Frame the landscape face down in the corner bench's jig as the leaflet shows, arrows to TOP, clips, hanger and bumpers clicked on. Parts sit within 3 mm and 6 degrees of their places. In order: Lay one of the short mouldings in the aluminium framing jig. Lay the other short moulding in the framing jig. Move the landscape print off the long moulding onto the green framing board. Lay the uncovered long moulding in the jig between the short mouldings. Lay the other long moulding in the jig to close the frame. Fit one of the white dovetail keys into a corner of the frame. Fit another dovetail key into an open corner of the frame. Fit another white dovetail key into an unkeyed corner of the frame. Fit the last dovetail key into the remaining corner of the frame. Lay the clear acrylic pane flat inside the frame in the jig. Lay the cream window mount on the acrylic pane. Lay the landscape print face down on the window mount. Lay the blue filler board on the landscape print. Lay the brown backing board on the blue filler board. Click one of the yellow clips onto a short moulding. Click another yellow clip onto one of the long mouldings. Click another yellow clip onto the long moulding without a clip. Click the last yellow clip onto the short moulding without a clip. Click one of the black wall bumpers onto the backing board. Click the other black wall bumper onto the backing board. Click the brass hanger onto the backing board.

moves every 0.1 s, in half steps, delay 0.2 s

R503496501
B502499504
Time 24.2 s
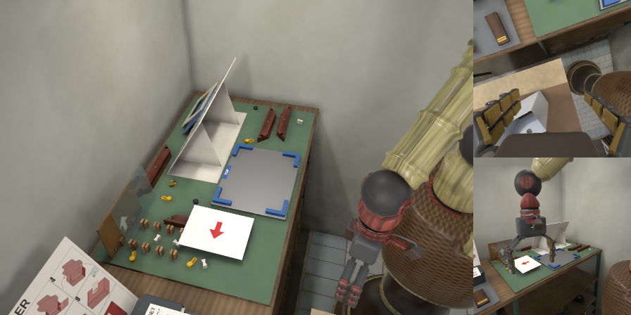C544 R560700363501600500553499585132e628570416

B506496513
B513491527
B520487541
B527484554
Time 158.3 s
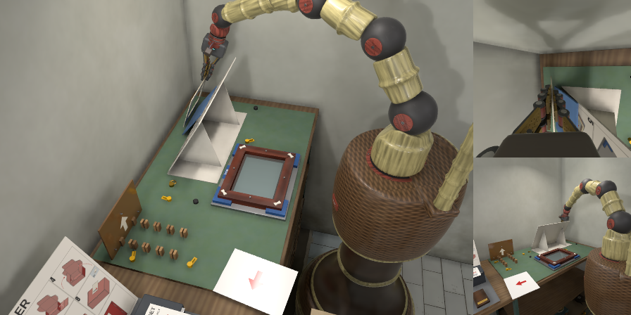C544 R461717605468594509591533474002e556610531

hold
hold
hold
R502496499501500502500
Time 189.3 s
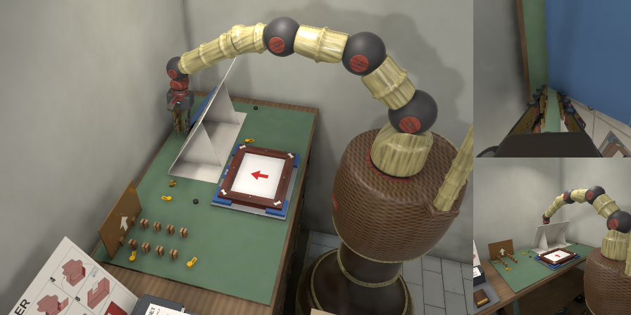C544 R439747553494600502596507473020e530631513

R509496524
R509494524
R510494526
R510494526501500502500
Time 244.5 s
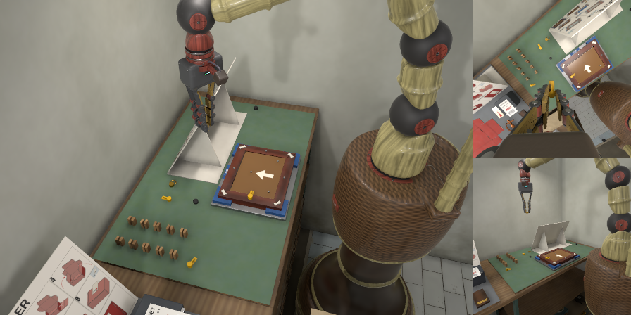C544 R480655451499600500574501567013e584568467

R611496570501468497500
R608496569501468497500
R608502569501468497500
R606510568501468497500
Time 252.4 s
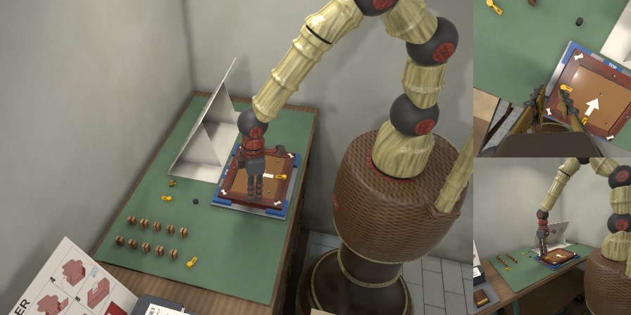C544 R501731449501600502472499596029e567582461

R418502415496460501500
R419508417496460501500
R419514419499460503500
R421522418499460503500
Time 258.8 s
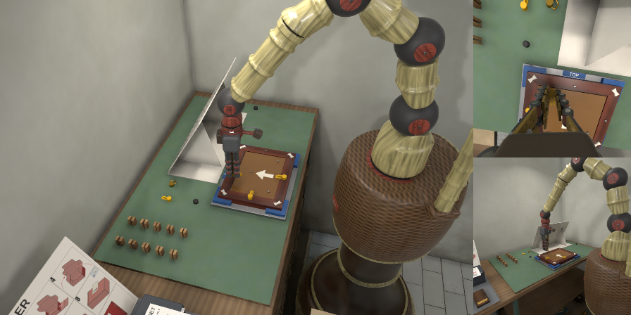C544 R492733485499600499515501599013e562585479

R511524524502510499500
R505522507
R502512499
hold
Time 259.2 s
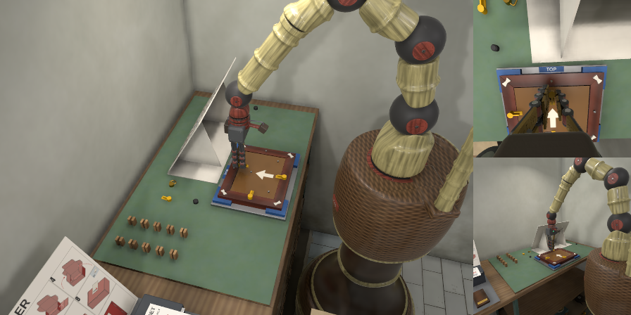C544 R496738494500600500528500596013e561587483

hold
hold
hold
R502500499
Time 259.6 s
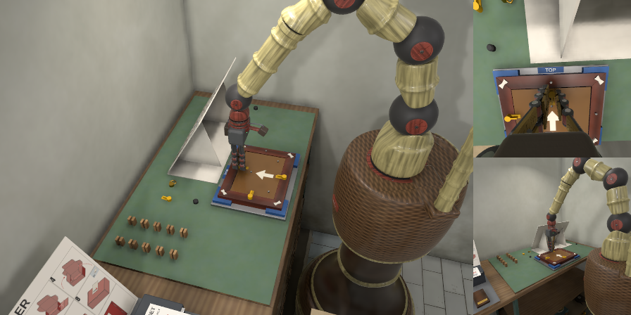C544 R496739494500600500528500596013e561587482

hold
hold
R502496499
hold
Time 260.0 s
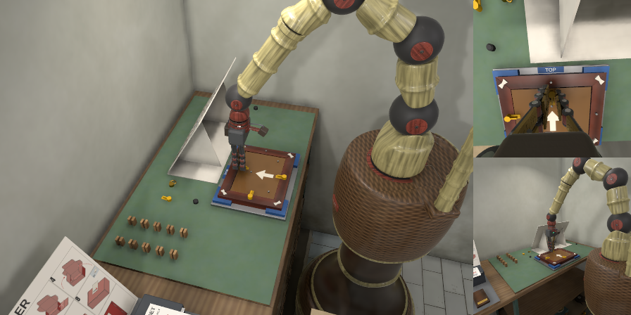C544 R496739494500600500528500596013e560587482

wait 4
R491498503
R479498506497502499500
R473500508
R477502508
R487502505
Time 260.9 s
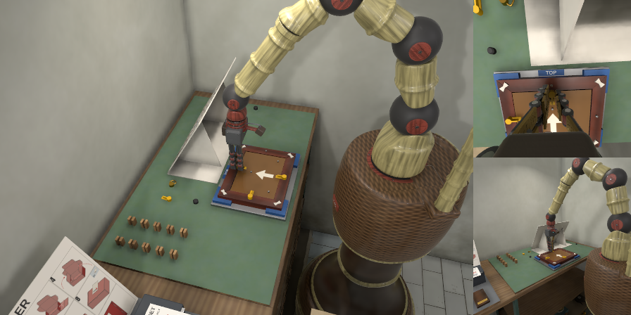C544 R492740495501600499529501596013e558589483

R494500502
R500502500
R502504499
R502504499
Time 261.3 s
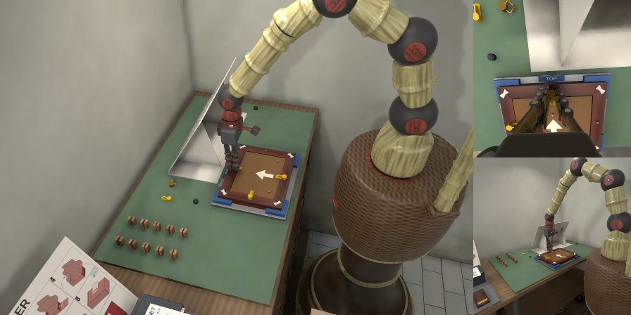C544 R490741495501600499529501596013e556590484

R502504499
hold
hold
hold
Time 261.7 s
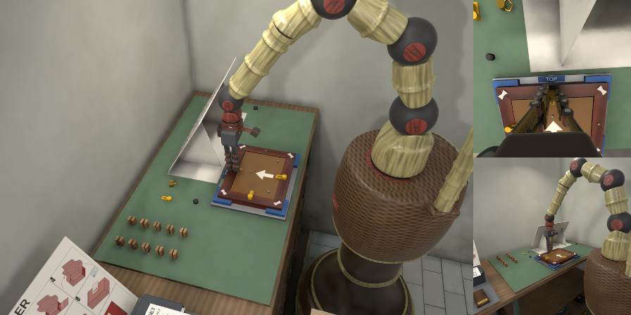C544 R490742495501600499529501596013e555591484

R503504501
R504510501
R504516501
R506520500
R506524500
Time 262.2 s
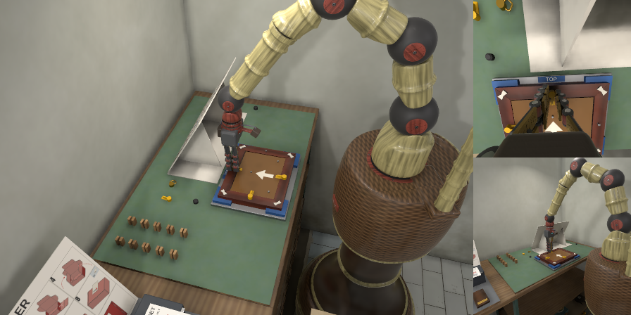C544 R490742495500600499529501596013e555591484

R508528499
hold
hold
R504512501
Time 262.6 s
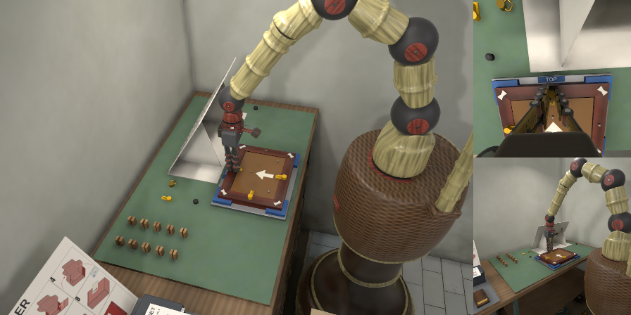C544 R490743495500600500529501596013e555592484

R502500499499500498511
R502498499
hold
hold
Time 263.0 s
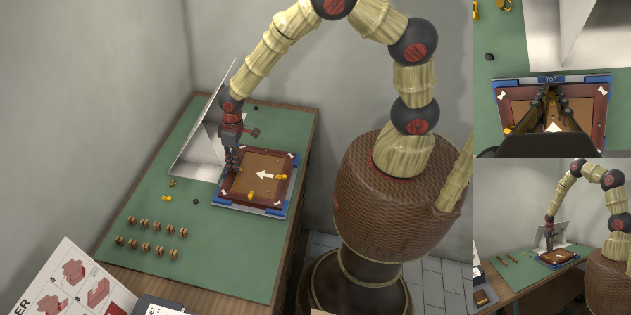C544 R490742495501600500529500596013e555592484

hold
R503496501
hold
hold
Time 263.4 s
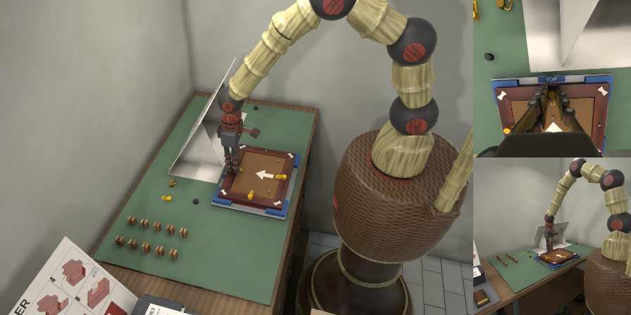C544 R490743495501600500529500596024e555591484

hold
hold
R502476499500500500504
R503452497
R509424488500502500500
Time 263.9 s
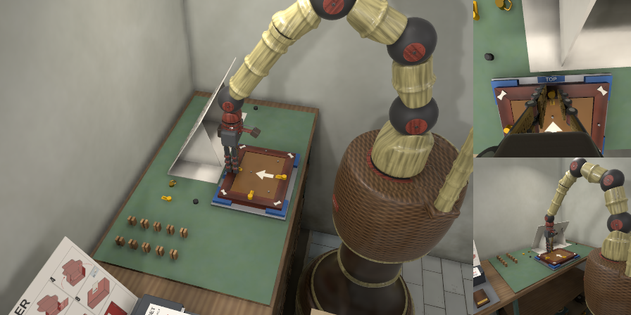C544 R490742496501600499529500596024e556591484

R518410479
R519396470500504500500
R515388465500504500500
R497392456500506500500
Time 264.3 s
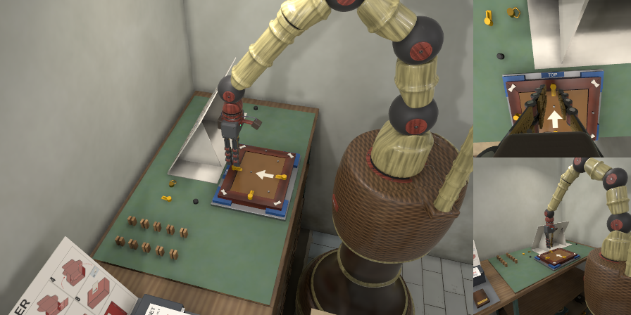C544 R492727493500600499530500596029e567582480

R471404449500506500500
R437434444499506498500
R411462443499506498500
R397490444499508498500
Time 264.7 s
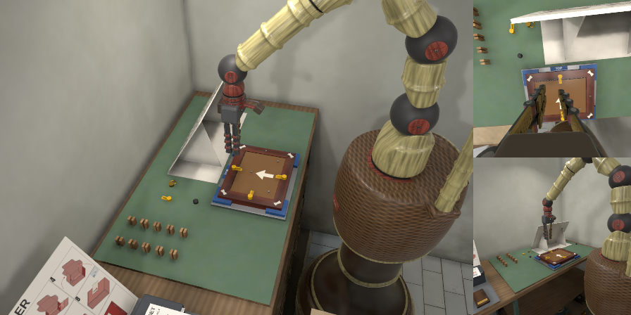C544 R489707484499600500533500594028e573576476

R394508449
R397524457499506503500
R402540465499506503500
R410558475
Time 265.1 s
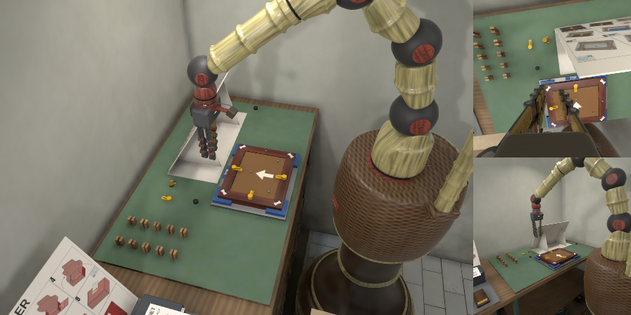C544 R468706473501600500537499593028e557584472

R415576484
R423590494
R430594500
R437594502
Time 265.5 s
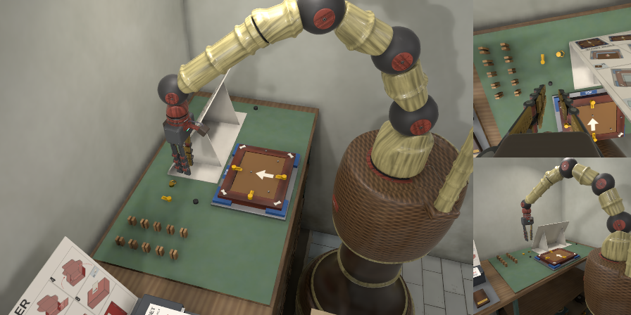C544 R450719468501600500539499592028e539599470

R444588503499502504500
R458576502
R474560503
R489542504
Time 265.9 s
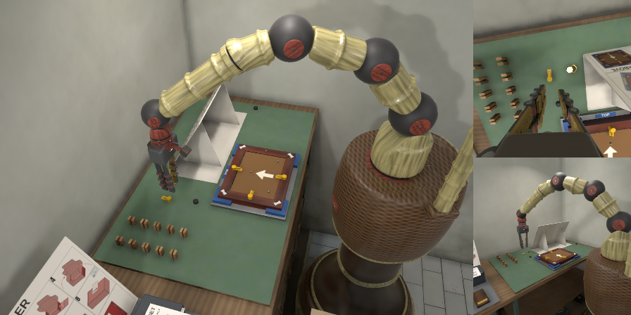C544 R437738468501600500540500592028e527615470

R499528503
R503514503
hold
R503498501500500500500
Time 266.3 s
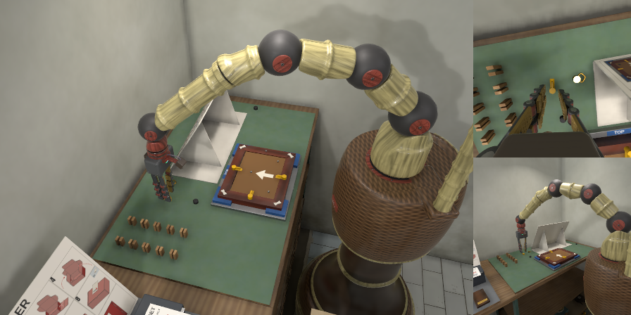C544 R434746468500600500540500592028e525620470

hold
R501498502
hold
hold
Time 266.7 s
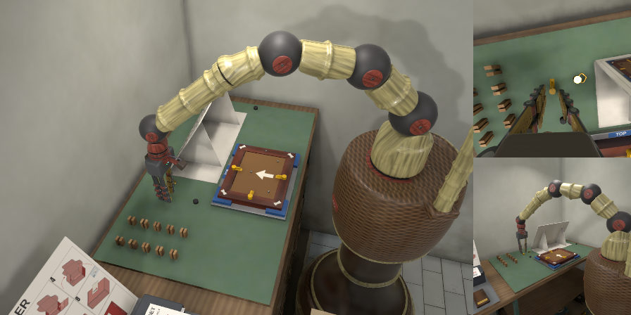C544 R434746468500600500540500592028e524620470

hold
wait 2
R504508501
R504518501
R504524501
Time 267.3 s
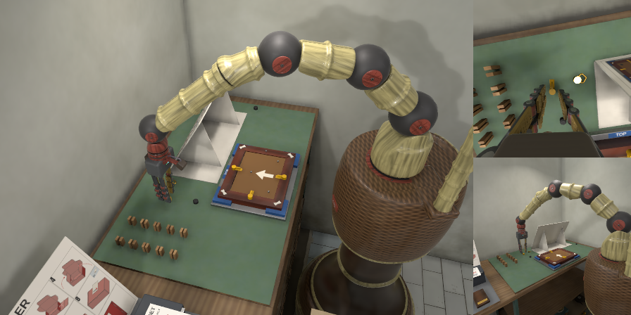C544 R434747468500600500540500592028e524621470

R503516501
R503508501
hold
hold
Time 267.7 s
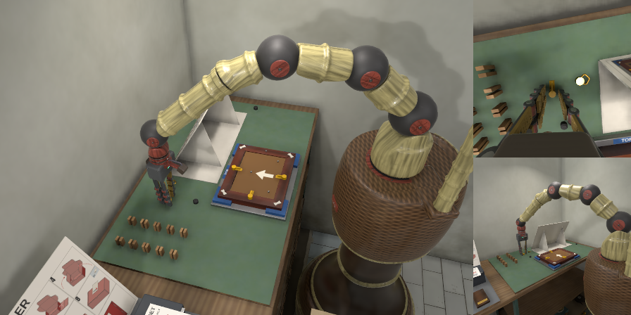C544 R435751468500600500540500592028e523623470

R503496501500498500472
hold
hold
hold
hold
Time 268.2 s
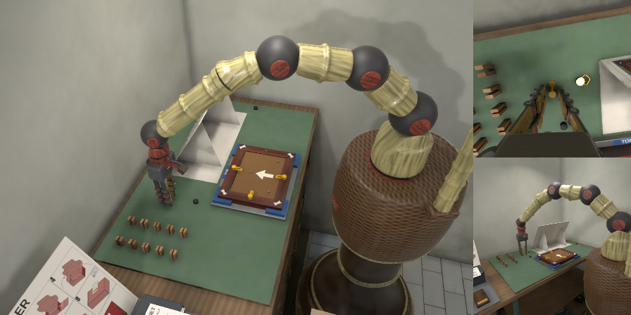C544 R435752468500600500539500592028e523623470

hold
hold
hold
hold
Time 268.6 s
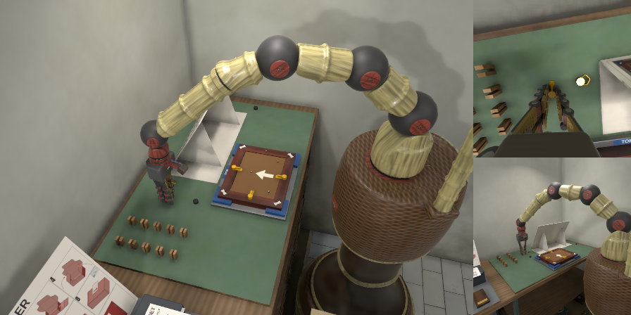C544 R435751468500600500539500592014e523623470

hold
hold
hold
R510472503
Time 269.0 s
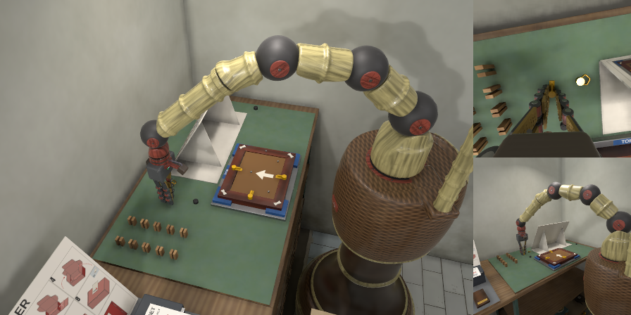C544 R435752468500600500539500592014e523623470

R520448503500498500500
R539418503500496500500
R563408503500492500500
R572396504500490500500
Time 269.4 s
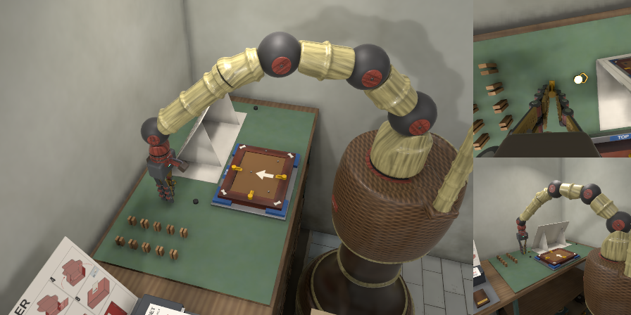C544 R437745468500600500539500592013e528615470

R576396504499490498500
R579398507499486496500
R586406513499482496500
R594418523501472497500
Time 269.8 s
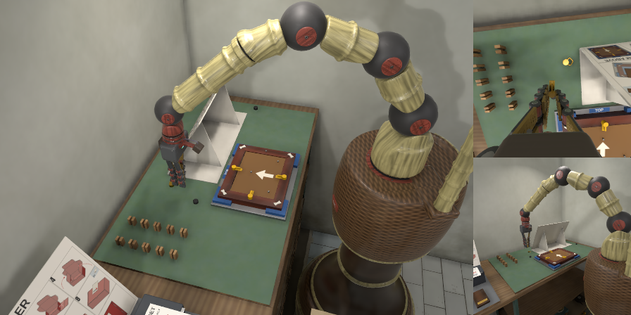C544 R451726468499600500533500595013e543597470

R602430533501464497500
R609448543501454497500
R613466552501446497500
R614484561501440497500
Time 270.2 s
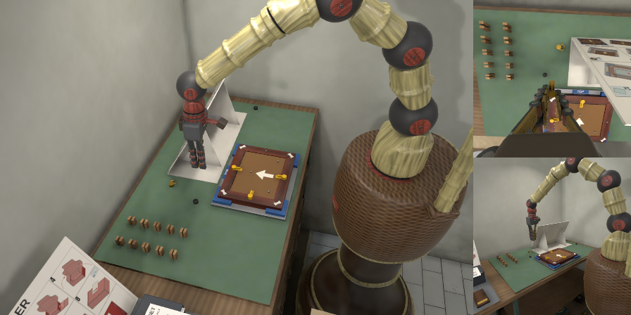C544 R469711473499600500512500599013e562582473

R613492563501438497500
R611496566501436497500
R611500566501434497500
R608508567501432497500
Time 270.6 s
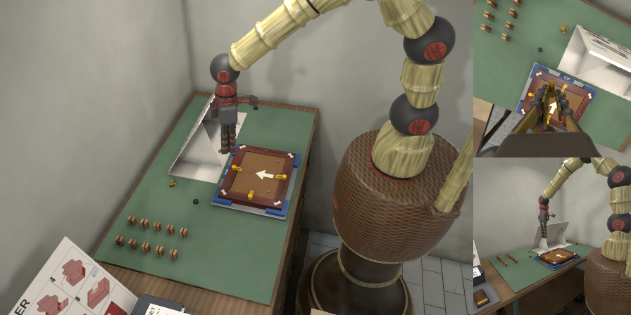C544 R492707484499600500472500596013e579574477

R601522572501430497500
R579544577503428497500
R557564581504428499500
R535582579502432499500
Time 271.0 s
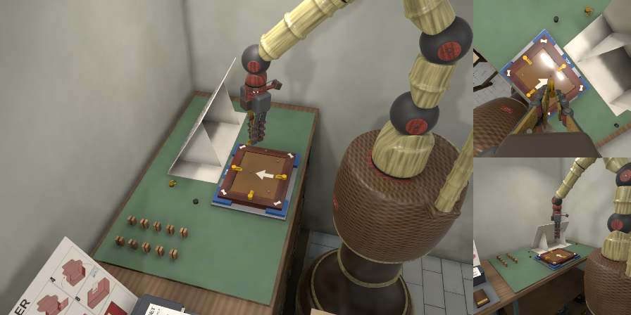C544 R512710498499600499432500573013e589572480

R520586572502440499500
R511576553502454499500
R509562535503470501500
R506544517503484501500
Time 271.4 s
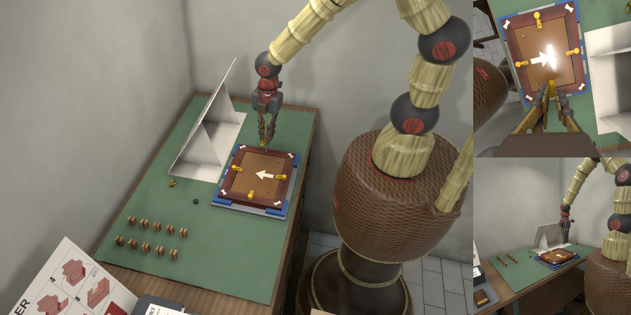C544 R519726512500600499407501537013e580578489

R506532504
R502516499
hold
hold
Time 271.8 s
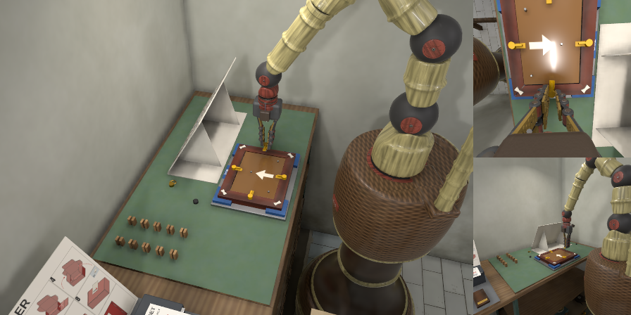C544 R520735516500600500404500527013e576581491

hold
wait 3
R501506504500494500500
R500514506500490500500
R502518506
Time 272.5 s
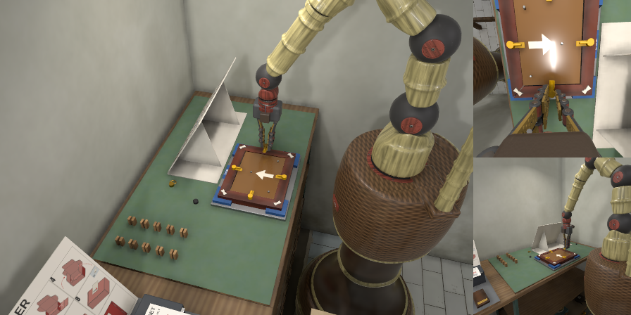C544 R519736516500600500404500526013e575581492

R501514504
R504510501
R504506499
R504504499
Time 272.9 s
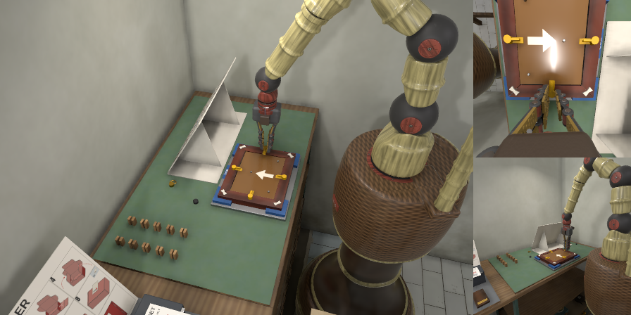C544 R519740517500600500403500523013e573584493

R502504499500498500500
R502504499
R502504499
hold
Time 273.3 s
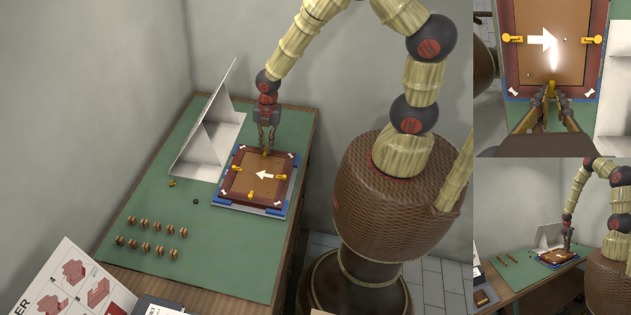C544 R519741517501600500403501522013e572584494

hold
hold
R502504499
R504510499
R506516498
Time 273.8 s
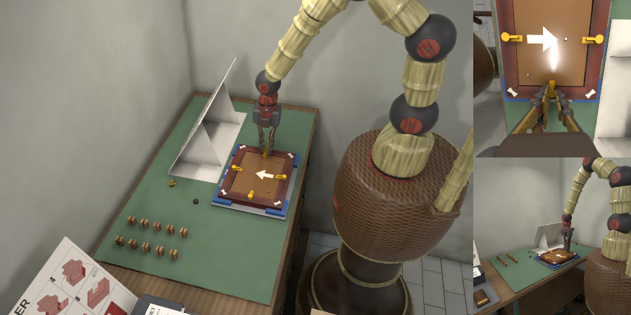C544 R519742517500600500403500522013e571585494

R506520498
R506524498
R506526498
hold
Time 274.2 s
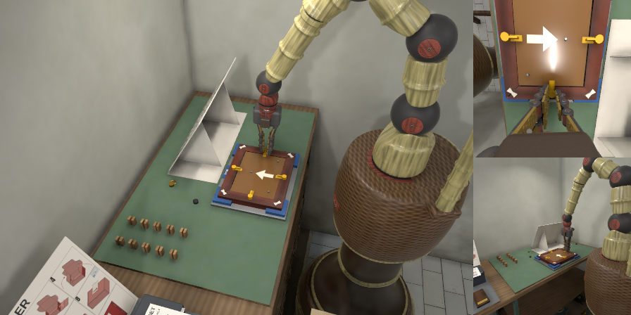C544 R519742517500600500403500522013e571585494

hold
R504512499
R502500499498500501510
R502496499
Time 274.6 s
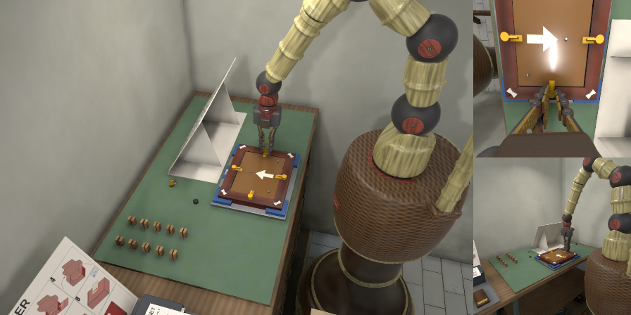C544 R519742517500600500403500522013e571585494

hold
hold
hold
hold
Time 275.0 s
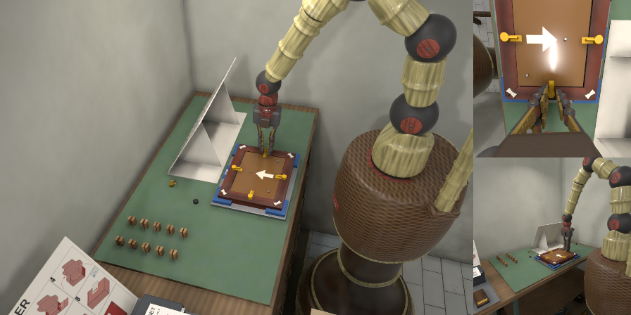C544 R519742517500600499403500522024e571585494

hold
hold
hold
R501476504502504499500
R500456517502508499500
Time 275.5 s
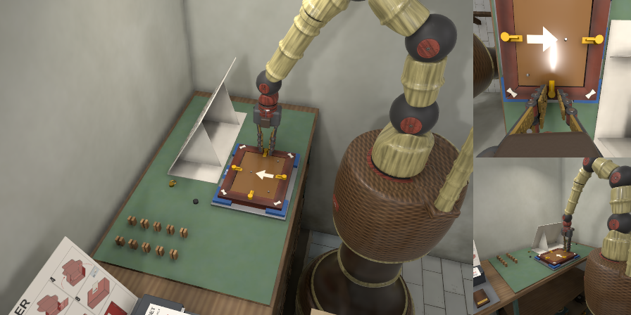C544 R519742517499600499403500522024e572585494

R497448550500520500500
R496460582499534498500
R492470612500544500500
R488476624500550500500
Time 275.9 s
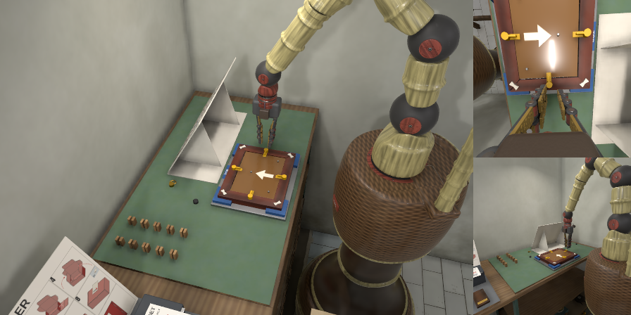C544 R519734526500600499406500535024e575582496

R489480627500552500500
R491486627502552499500
R493494626502552499500
R491502627502554499500
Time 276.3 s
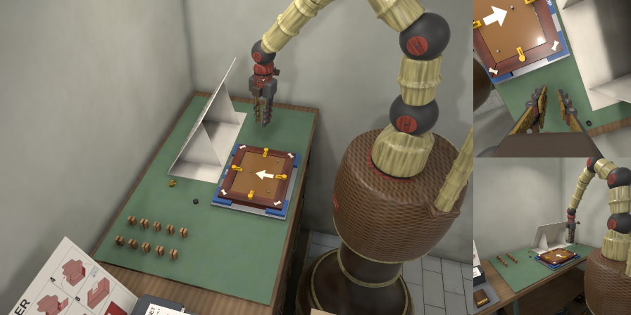C544 R516731551500600499424501565024e574585508

R490512625502552499500
R490522623504552499500
R491534616504548501500
R492540607504546501500
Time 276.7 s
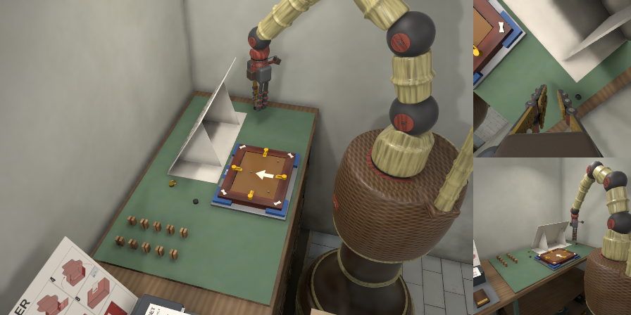C544 R514733576500600498452502588024e570593522

R496542582503536501500
R497540556503524501500
R499536526503512501500
R500530506
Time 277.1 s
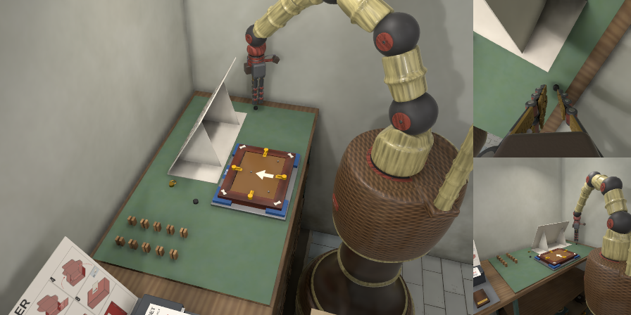C544 R513742594500600499476501597024e566604534

R501514497
hold
R501496497
hold
